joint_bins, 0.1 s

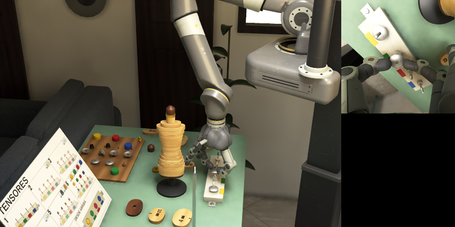R joints -20 70 18 137 45 -35 13, 238 175 63, 0 0 -100, 99 -15 0, 20, tips 0 -25 158, 30 104 172, 0 19 160, -30 103 172. Torso joints 969. Base. Camera -520 1336 981, 56 -69 -45, -78 -63 -1

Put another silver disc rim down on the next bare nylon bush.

128 129 128 127 128 128 128 10 128 128 128 128 128 128 128 128 128 128 128 128 128 128 128 128
